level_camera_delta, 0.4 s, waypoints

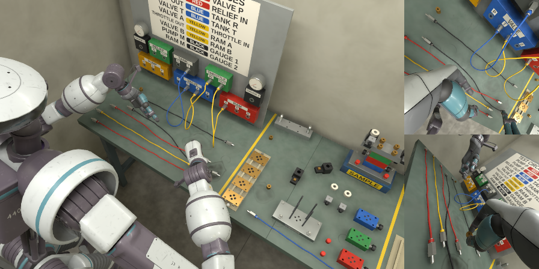R 9 1177 756, 29 86 43, -31 -34 89, 2, tips 20 43 153, 24 74 155, 9 56 78. L -194 1101 904, 66 40 -63, 5 -87 -50, 17, tips 21 -32 153, 23 -86 156, 8 -54 93. Base. Camera 2067, 1 80 59, 100 -2 0

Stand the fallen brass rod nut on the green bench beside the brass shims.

R519497463502532541498t503515496i502486495m500500500 L500500500500500500499t500500500i500500500m500500500 B500500500
